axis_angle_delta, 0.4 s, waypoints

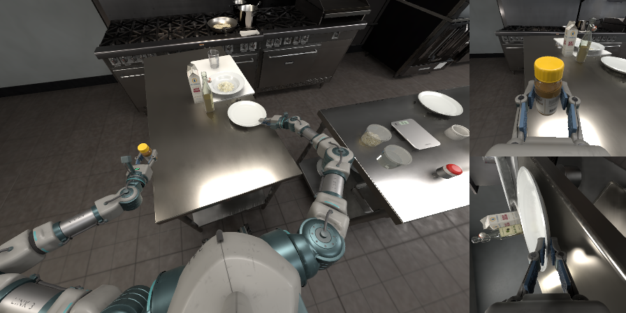R 703 -412 26, 73 52 -45, -38 -23 -89, 9. L 554 220 171, 95 -23 -21, -23 -97 -1, 41. Base. Head -18 58. Camera 77 -24 751, 50 -17 -85, -31 -95 0

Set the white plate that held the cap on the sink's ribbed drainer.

right position: 0.0 0.0 0.3; rotation: 0.70 -0.57 -0.43 0.7; gripper: 0.0
left position: -0.1 0.0 0.1; rotation: -0.05 -0.09 -0.99 0.6; gripper: 3.0
base: 0.0 0.0 0.0
